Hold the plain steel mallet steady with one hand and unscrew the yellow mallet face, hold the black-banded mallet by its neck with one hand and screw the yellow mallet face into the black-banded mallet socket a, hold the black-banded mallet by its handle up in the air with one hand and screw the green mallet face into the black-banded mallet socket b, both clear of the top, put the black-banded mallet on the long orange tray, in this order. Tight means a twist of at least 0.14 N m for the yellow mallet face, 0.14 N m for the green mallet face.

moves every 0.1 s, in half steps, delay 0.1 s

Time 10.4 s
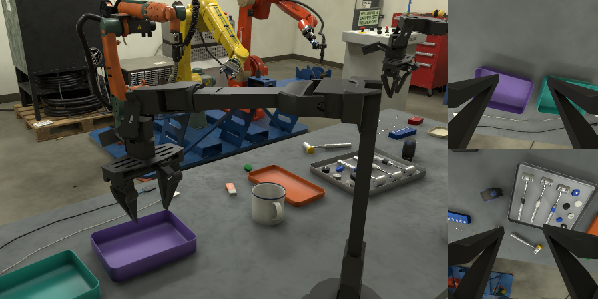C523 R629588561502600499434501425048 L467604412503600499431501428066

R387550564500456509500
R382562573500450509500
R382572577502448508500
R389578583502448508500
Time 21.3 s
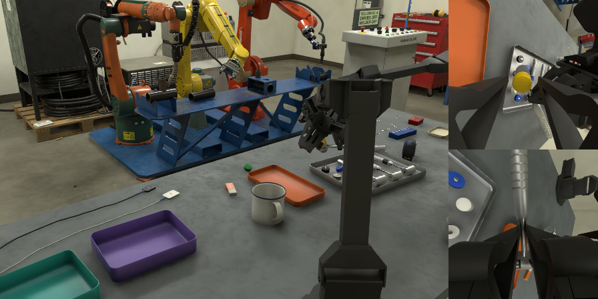C523 R580612520482562424468423445007 L569610520530571564557433548040

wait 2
R497452495497500508500 L505474511506500499460
R496454497 L505472511504496496500
R496456497 L502472508493468468500
L501470506480434438500
R493456499498502510500 L503470505468408415500
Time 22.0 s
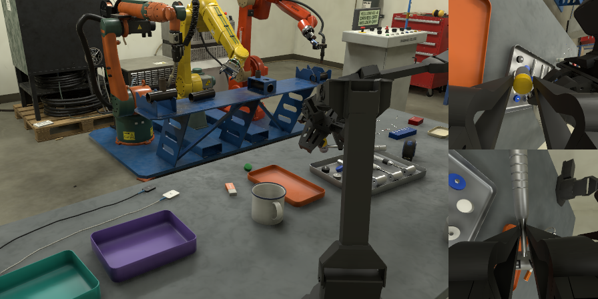C523 R581612520483562424468423445007 L569610521530571564552432551025

L505468506465398403500
L510468506464396402500
L514466506463396400500
L518466504463396400500
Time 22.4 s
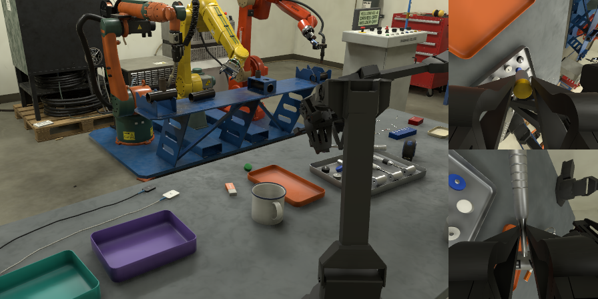C523 R581612520483562423468423445007 L567610521529571564481439577021

L516466505463398400500
R495460494 L515464508464398402500
L513464509464398402500
L512464510464396402500
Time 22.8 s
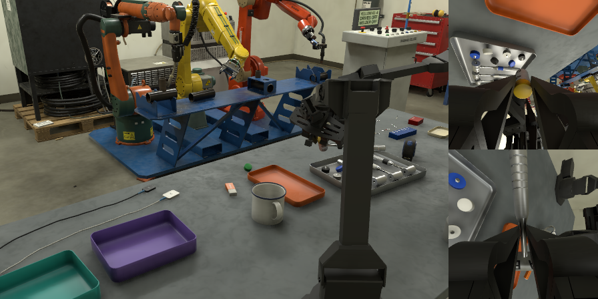C523 R580611521482562424467423445007 L568611520530572563416488553020

L508464512464396402500
L504462512464396402500
L501464511465396403500
L496464511463394404500
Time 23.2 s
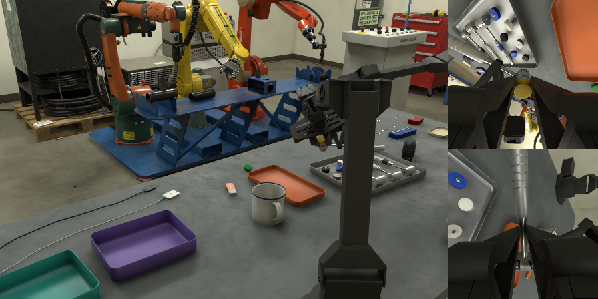C523 R580612521482562424467423445007 L569611520531572563411545493019

L494464510463394404500
L489464510463394404500
L488466508463394404500
L487466509463394404500
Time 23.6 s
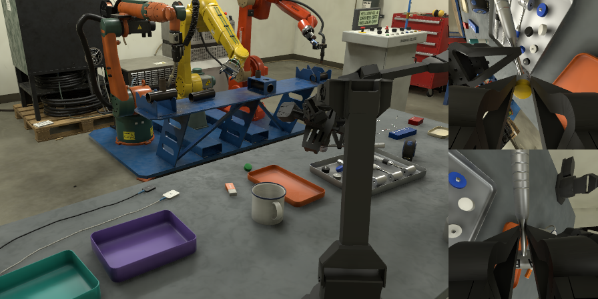C523 R580612521481562424467423445007 L571610520532571563467570437019

L487468509462394403500
L486468507462394403500
L487470506462394403500
L488470504460394404500
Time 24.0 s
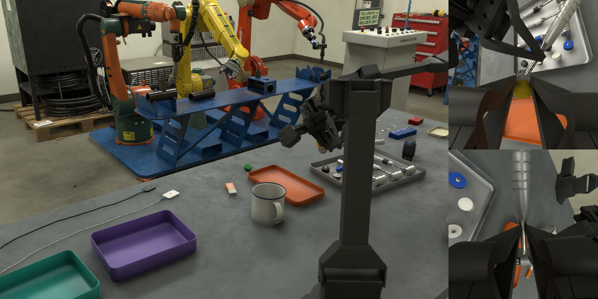C523 R580612521481562424467423445007 L570610521532570564546547425019

L490472503460394404500
L494472501460394404500
L496470502463402409500
L500470500476430434500
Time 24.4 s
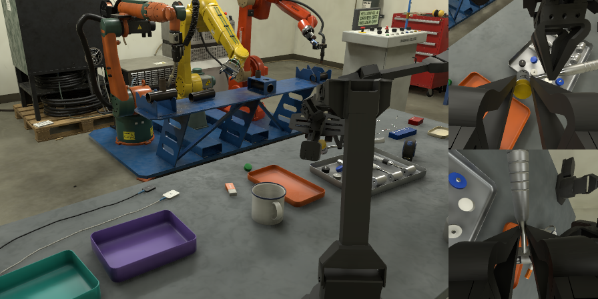C523 R580612521482562424467423445007 L569610521531570565594490466019

hold
hold
L507470501504496496500
hold
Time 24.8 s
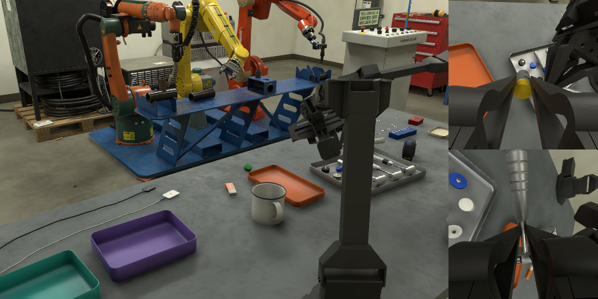C523 R580612521482562424467423445007 L568610521530570565592462498019

hold
L507468501506500499525
hold
hold
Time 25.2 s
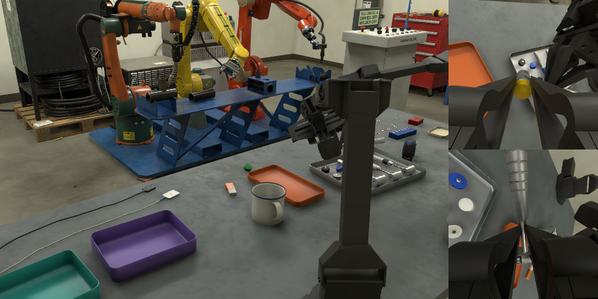C523 R581612521482562424467423445007 L568610521530570565592461500021

L507468501
hold
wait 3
L500460491
L494450483
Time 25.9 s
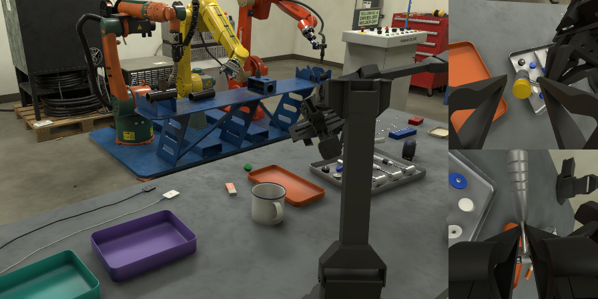C523 R581612521482562424467423445007 L568610521530570564592461500044

L490442476507502501500
L487438478
L485448483
hold
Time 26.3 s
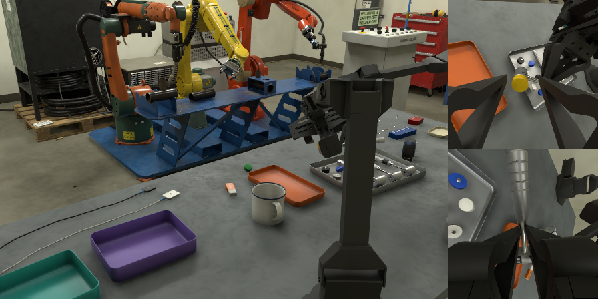C523 R581612521482562424467423445007 L568607518531570564592461499044

hold
hold
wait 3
L496466500509498500496
hold
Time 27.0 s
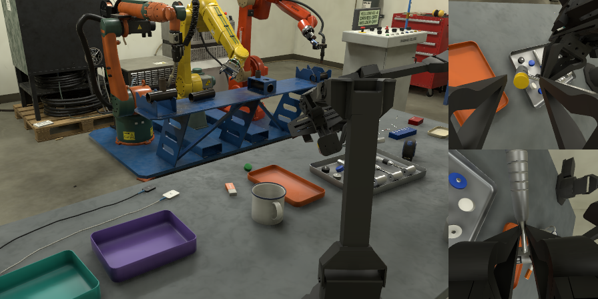C523 R580612521482562424467423445007 L567606517531571564592461499044

hold
hold
L497466499514516515500
L497466499529546544500
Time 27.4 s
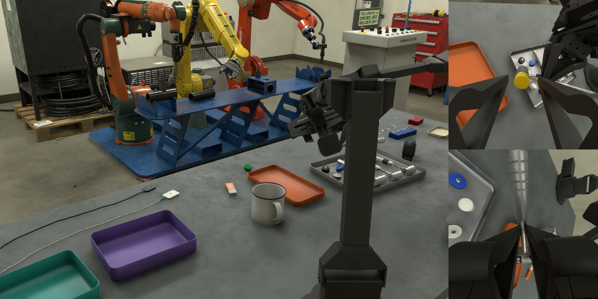C523 R580612521482562424467423445007 L567606517530570564592461499040

L497466499540574570500
L497466499546588582500
L498466501549592588500
L498466501549594588500
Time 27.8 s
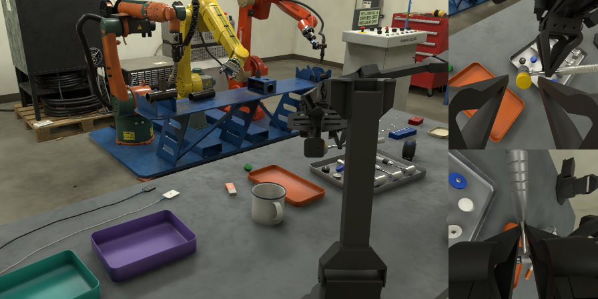C523 R580612521482562424467423445007 L567606517531570564592494462040

L496466500549594588500
L496466500549594588500
L496466500549594589500
L496464502549594589500
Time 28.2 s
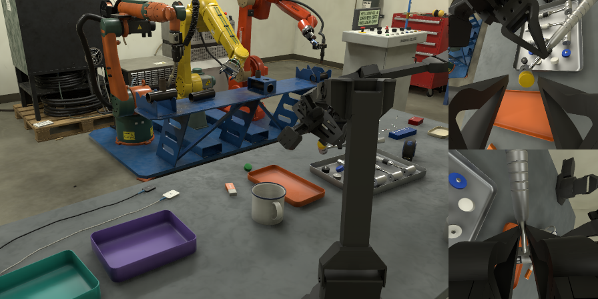C523 R580612521482562424467423445007 L567606517531570564556541428040

L496464502549594589500
L496464502548596590500
L496464502549596589500
L497464504549596589500
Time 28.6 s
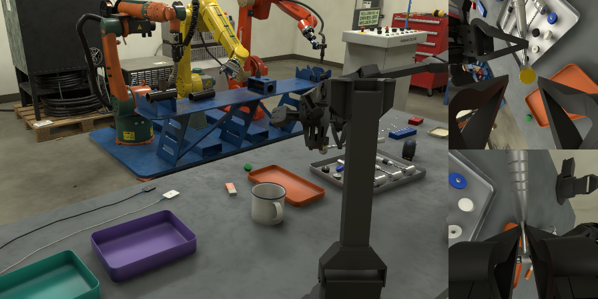C523 R580612521482562424467423445007 L567606516531571563475570433040

L496462506544578574500
L496462506531548547500
hold
hold
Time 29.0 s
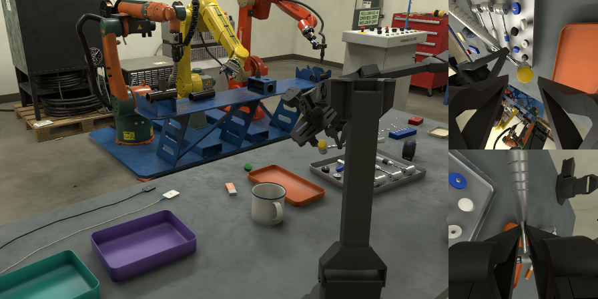C523 R580612521482562424467423445007 L567607516531572563426559469040

hold
L507472510509502500500
L513484513
L518494518510502497500
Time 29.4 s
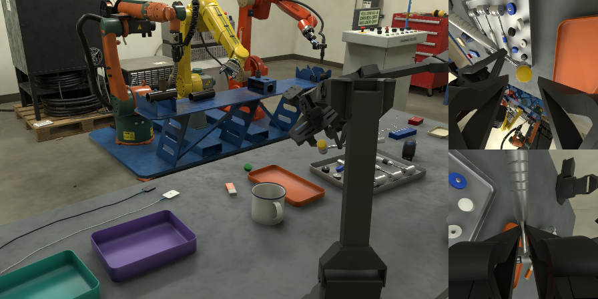C523 R580612521482562424467423445007 L567607516531572563421556474040

L519506520510502497500
L518508518
L513508513507500496500
hold
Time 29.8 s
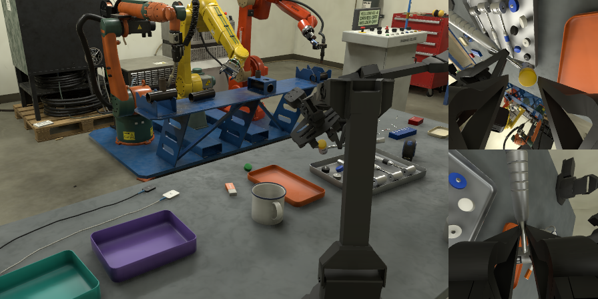C523 R580612521482562424467423445007 L568608518532569565422558477040

L507496505
hold
hold
hold
L500496500
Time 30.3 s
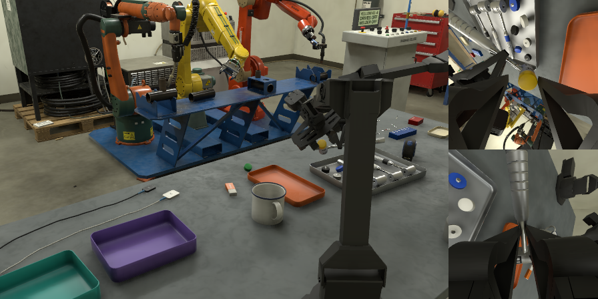C523 R580612521482562424467423445007 L569610519532568566422559477040

L496500500
L496500500
hold
hold
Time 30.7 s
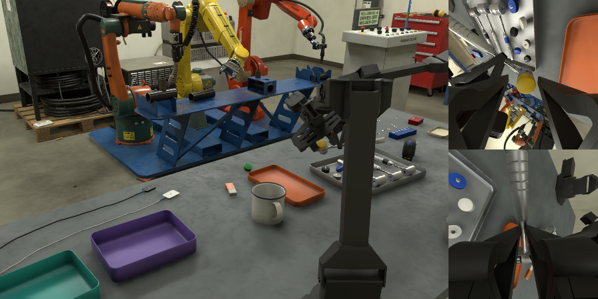C523 R580612521482562424467423445007 L569611519533568565422559478040

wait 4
L492480502504500500500
L491472500506500499500
L491470500
hold
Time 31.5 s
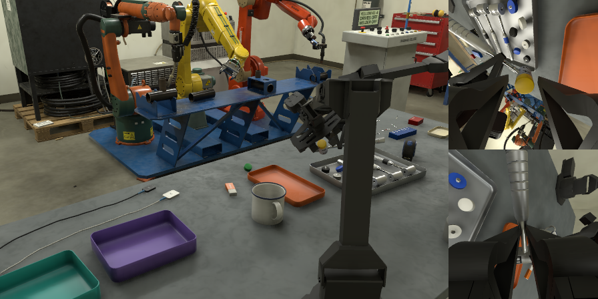C523 R580612521482562424467423445007 L569611519533568565422559478040

L494470501
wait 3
L492468502504494496500
L492468502493466468500
L492468502476432434460
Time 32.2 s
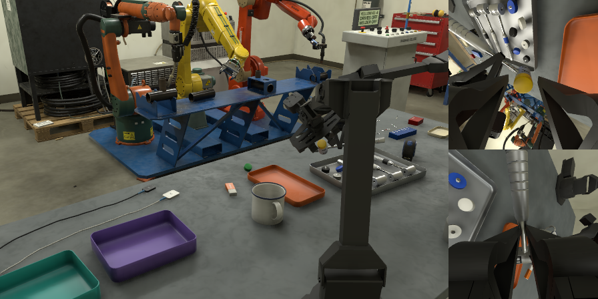C523 R580611521482562424467423445007 L569611519533568565424560476040

L492468502464408411500
L494468501459398400500
L495468503458396398500
L494468501457396396500
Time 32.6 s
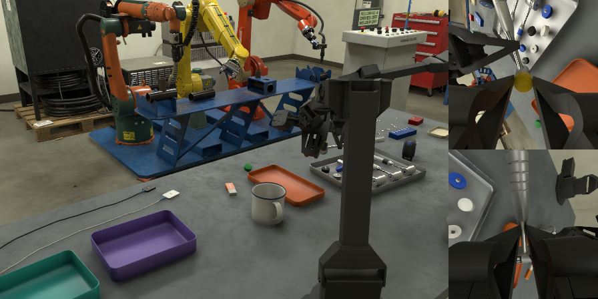C523 R580611521482562424467423445007 L568611519533568565481573434024

L494468501457396396500
L494468501459400402500
L494468501473428429500
hold
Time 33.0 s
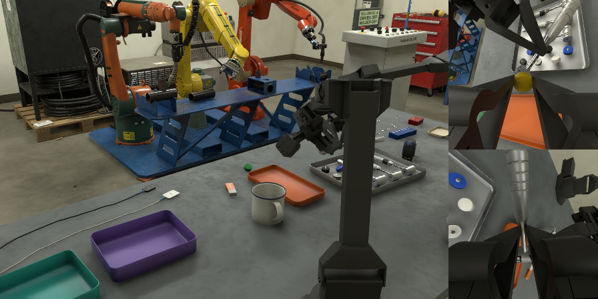C523 R580611521482562424467423445007 L568611519534568566558540429024

L494468501500484487500
hold
hold
L495468503492468471500
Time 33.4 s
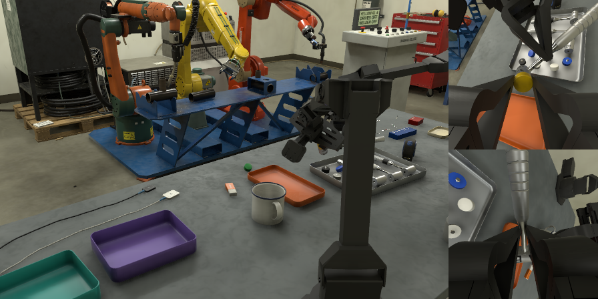C523 R580611521482562424467423445007 L568611519534568566569530434024

L493468504478438439500
L493468504467414416500
L493468504463406409500
L493468504462404407500
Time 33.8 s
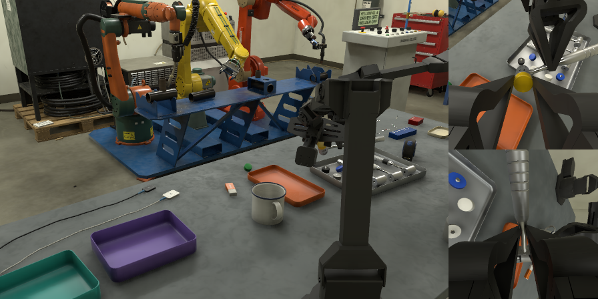C523 R580611521482562424467423445007 L568611519534567566588502453024

L493468504465410412513
L494468501477436437500
L494468501490464467500
hold
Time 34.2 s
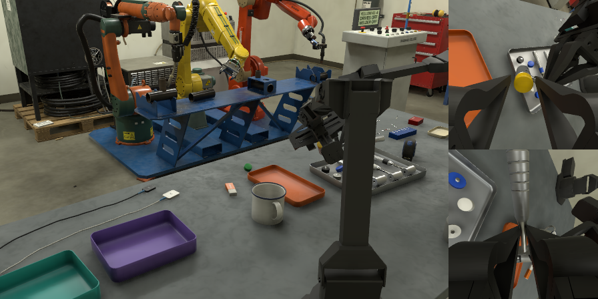C523 R580611521482562424467423445007 L568611519533567566586450508036

L495466503508500503500
L496466502522530531500
L496464502540564565500
L496464502551588588500
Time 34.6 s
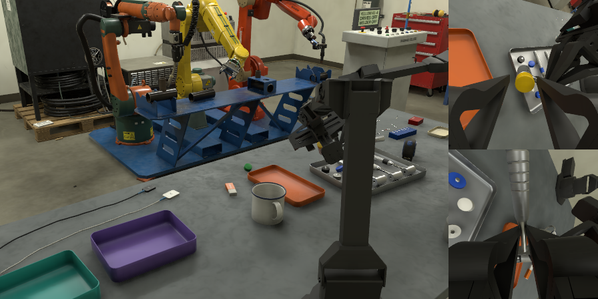C523 R580611521482562424467423445007 L568612519532568566590455502037

L496464502556598597500
L496466502557600599500
L495466503556600602500
L495466503556600602500
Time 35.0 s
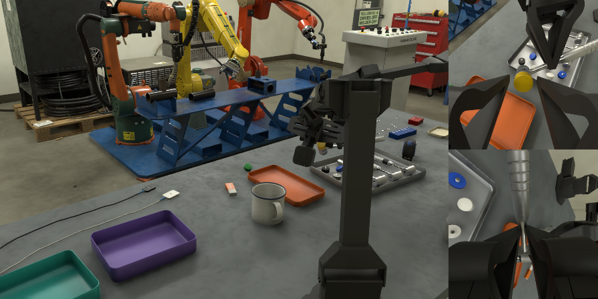C523 R580611521482562424467423445007 L568611519533567566582514444037

L495466503557602604500
L495466503558602603500
L496464504558602601500
L496464504558602601500
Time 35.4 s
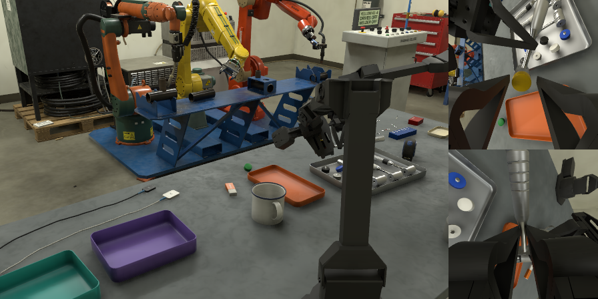C523 R580611521482562424467423445007 L568612518533568565515565425037

L496464504556602602500
L494464505558602603500
L495464507558602603500
L493462508558602603500
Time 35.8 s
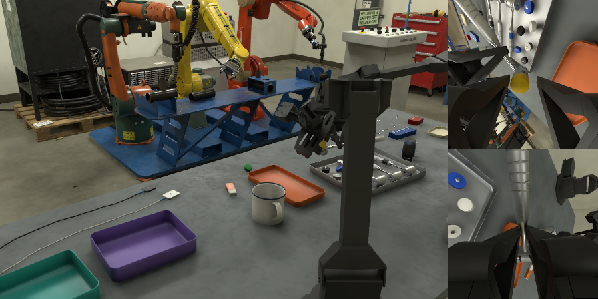C523 R580611521482562424467423445007 L568612518533569564437567461037

L493462508558602603500
L496462509558602603500
L496460509560602602500
L496460511560602602500
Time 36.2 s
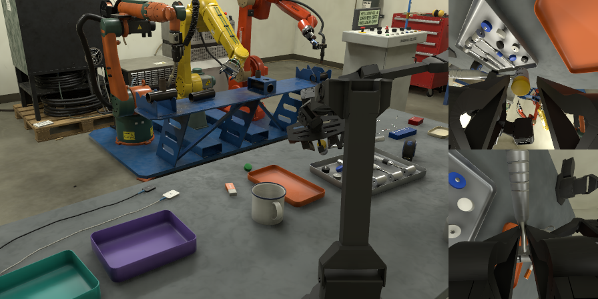C523 R580611521482562424467423445007 L568612518533569564406520526037

L498460510560602602500
L497460508558602601500
L498462505558602601500
L498462505558602601500
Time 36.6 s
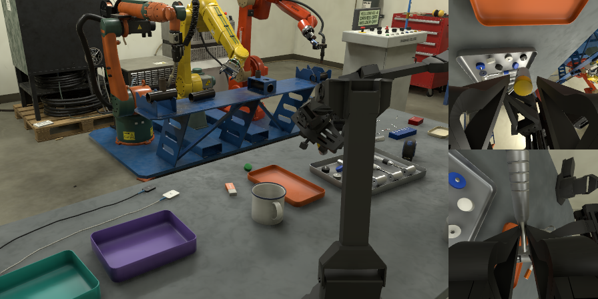C523 R580611521482562424467423445007 L567612518532569565445458572037

L499462507558602603500
L499462507558602601500
L500462504555596596500
L500462504543568568500
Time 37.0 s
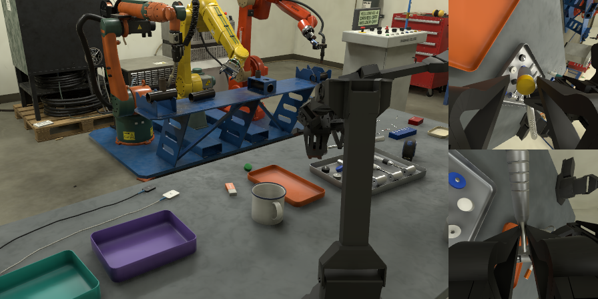C523 R580611521482562424467423445007 L567612518532569565525427564037

L500462504528536537500
hold
hold
L510456506510502502500
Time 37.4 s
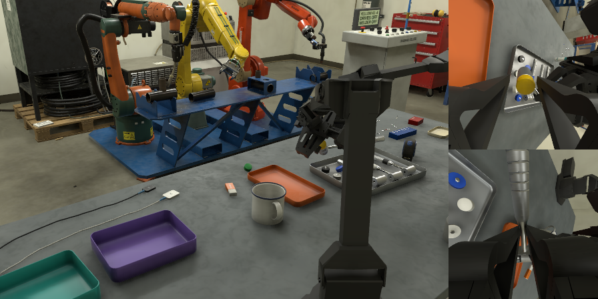C523 R580611521482562424467423445007 L567612519532568566554430547037

L516450510512502501500
L519448511512502501500
L515448512512502501463
L510450511
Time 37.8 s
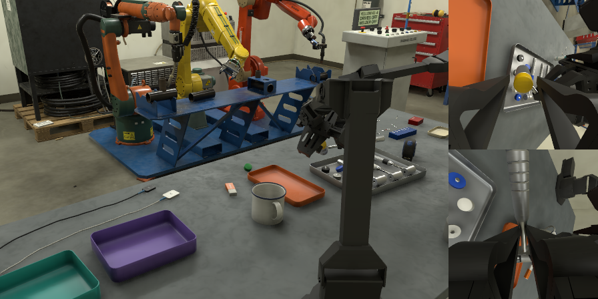C523 R580611521482562424467423445007 L569611519532568566555430546036

hold
L507452510
L507454510508494494500
L506460508494466465500
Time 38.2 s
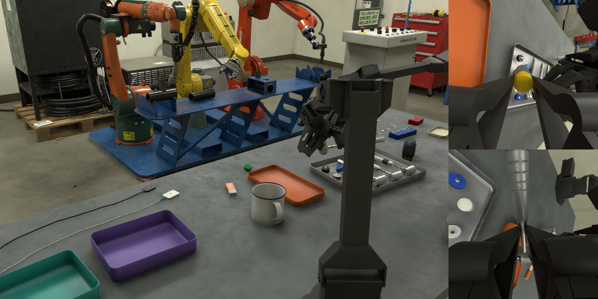C523 R580611521482562424467423445007 L568611519532568566555430546024

L505468506478436435500
L504470507467412412500
L504470507461402401500
L503470505458398398500
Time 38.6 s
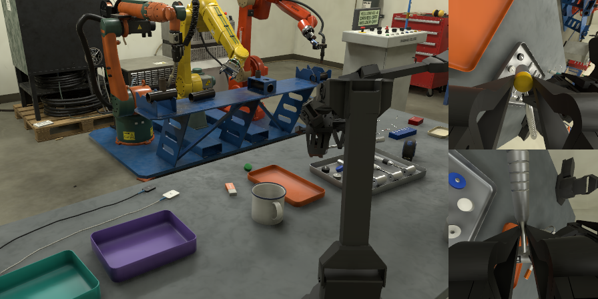C523 R580611521482562424467423445007 L569611519532568566508429570024

L503470505457398396500
L504470504458398398500
L504468507458398398500
L504468507458398398500
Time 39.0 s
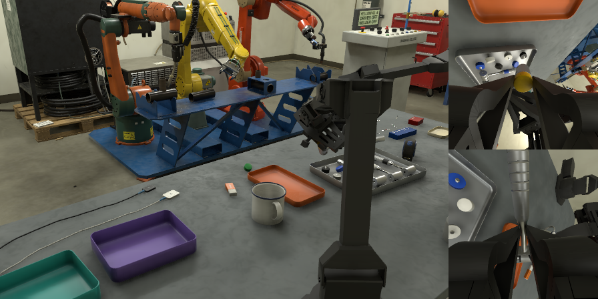C523 R580611521482562424467423445007 L569611519532569565431469566024

L504468507458400398500
L504468507459400397500
L504468507459398397500
L504468509459398397500
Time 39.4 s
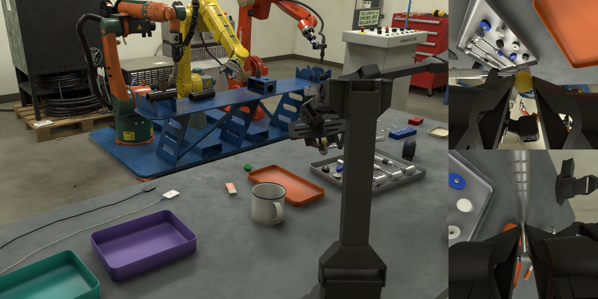C523 R580611521482562424467423445007 L568611518532569565406531514024

L506468508457398396500
L506468508459398395500
L506468508459398395500
L506468508459398395500
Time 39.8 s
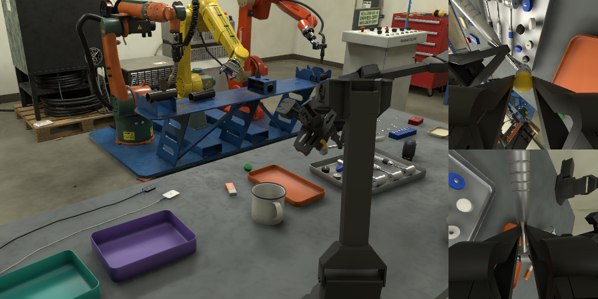C523 R580611521482562424467423445007 L568611518533569565448571451024

L506468508459398395500
L505468506457396396500
L505470506458396398500
L505470506458398398500
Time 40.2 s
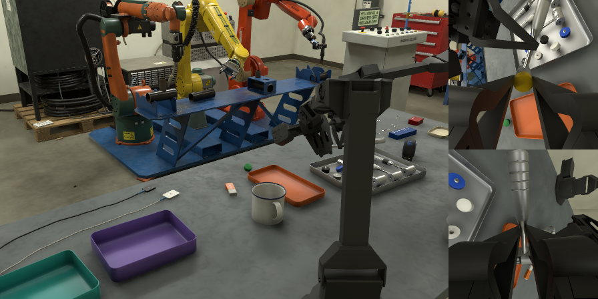C523 R580611521482562424467423445007 L568611519533568565530558424024

L505470506458398398500
L504470504459398397500
L504470504459398397500
L504470504458398398500
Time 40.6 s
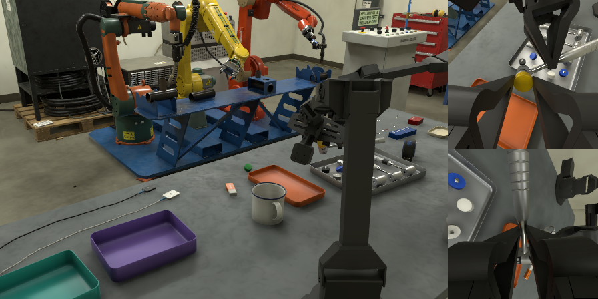C523 R580611521482562424467423445007 L568611519533568566588503453024

L504470504460404404513
L504470504474430430500
hold
hold
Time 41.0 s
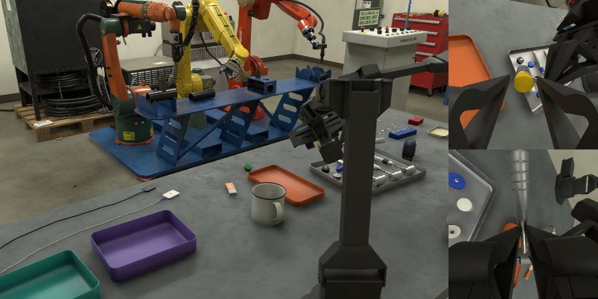C523 R580611521482562424467423445007 L568611519532568566589455502037

L504470503507502501500
L505470502522532531500
L505468502537566564500
L505468502549590589500
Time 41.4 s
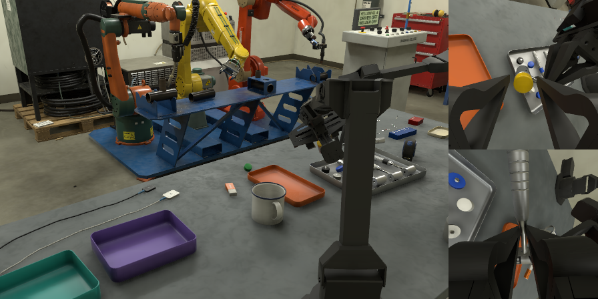C523 R580611521482562424467423445007 L568610519532567566591459498037

L504468503554598598500
L504468503556602602500
L504468504556602602500
L504468504556604602500
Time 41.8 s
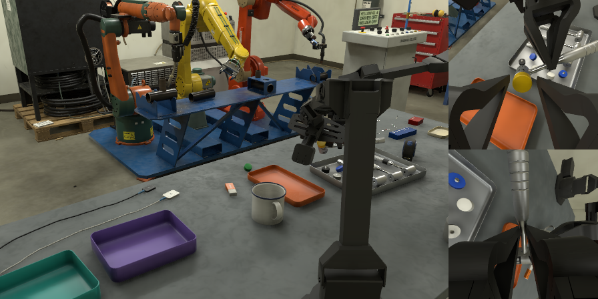C523 R580611521482562424467423445007 L568611519533568566585510448037

L503468505558604601500
L503468505558604601500
L501466506558602601500
L499468507558602601500
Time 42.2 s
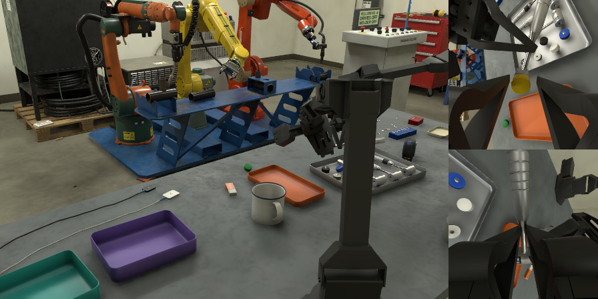C523 R580611521482562424467423445007 L569611519533568565510566426037

L499468507556602602500
L499468507557602604500
L499466507558602603500
L500466509558604603500
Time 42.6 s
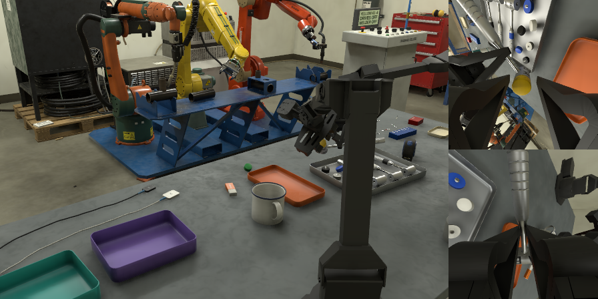C523 R580611521482562424467423445007 L569611518533569565433566464037

L500466509558604603500
L500466509558602601500
L502466508558602603500
L502466508558602603500
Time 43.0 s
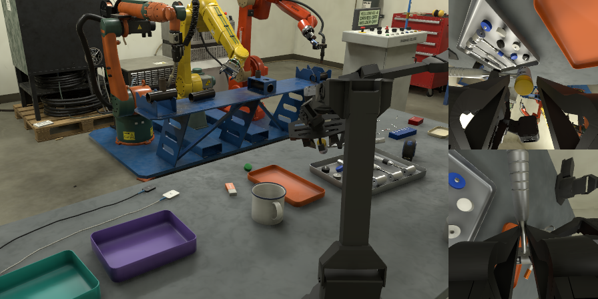C523 R580611521482562424467423445007 L569611518533569565406516530037

L504466507557602604500
L505466506557604604500
L505466506557604604500
L505464506558604603500
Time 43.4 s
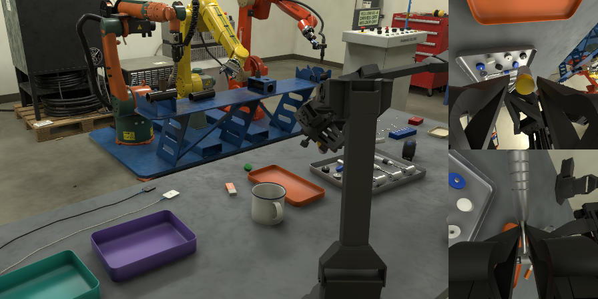C523 R580611521482562424467423445007 L568611518532569565449455573037

L504464507558604601500
L504466504558602601500
L503466505555596596500
L503468505541568569500
